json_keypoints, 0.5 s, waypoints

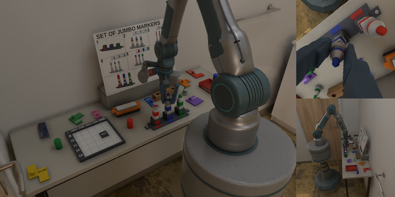R 414 -105 108, -2 1 -100, 89 45 -1, 27. Base. Camera -233 610 784, 60 -56 -57, -70 -72 -2
{"arm": {"points": [415.6, -106.8, 228.5, 392.7, -115.6, 108.7, 434.6, -94.5, 108.3]}, "base": [0.0, 0.0, 0.000]}

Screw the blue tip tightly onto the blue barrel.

{"arm": {"points": [415.1, -120.6, 227.0, 397.4, -107.7, 107.3, 431.2, -130.9, 106.8]}, "base": [0.0, -0.1, 0.000]}
